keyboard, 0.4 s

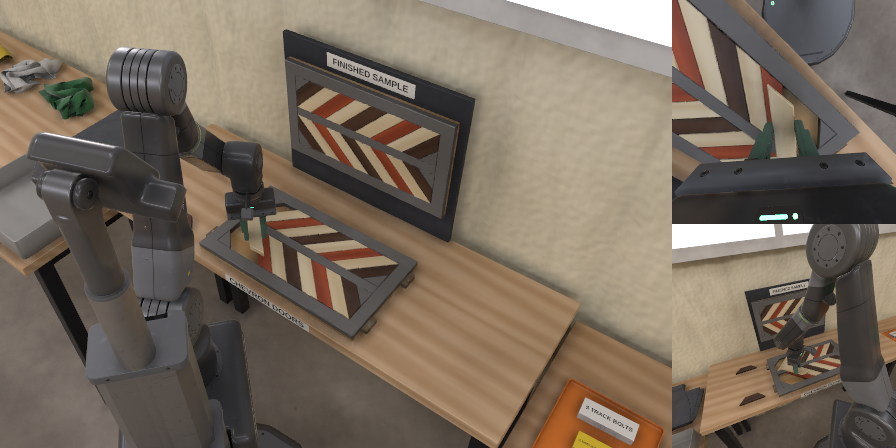R -203 1050 1030, 0 100 -1, -99 0 -17, 30. Base. Camera 1124, -1 70 71, 100 1 0

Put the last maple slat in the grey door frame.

> a15 f19 w4 e1 x10
